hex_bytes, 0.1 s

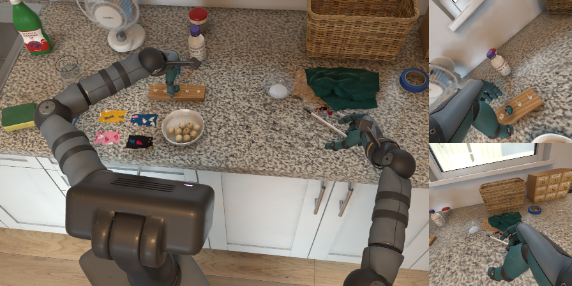R 245 902 606, -60 71 36, 52 0 86, 44, tips 15 6 124, 15 87 126, 6 43 74, -10 41 66, -21 39 60. L -170 959 839, 0 100 0, -9 0 -100, 68, tips 15 -5 124, 21 -88 126, 4 -88 125, -13 -89 122, -27 -90 109. Camera 1015, -5 84 55, 100 6 0

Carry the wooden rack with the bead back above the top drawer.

8008008008008008008AC80080080080080080080080080080080080080080080080086170B80080080048D800800800800800800800800800800800800800800800
